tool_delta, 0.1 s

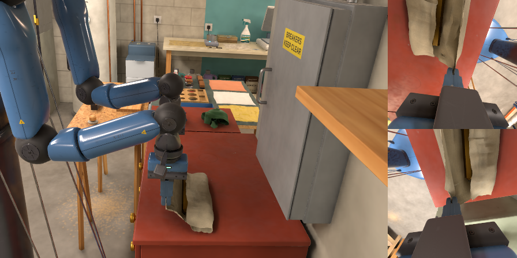R -38 528 753, -1 100 0, 100 1 5, 2. L -49 526 1009, 0 100 0, -100 0 -4, 3. Base. Camera 1530, 2 40 92, 100 -6 0

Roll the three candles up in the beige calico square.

R500503498500500500499 L500497498500500500502 B500500500
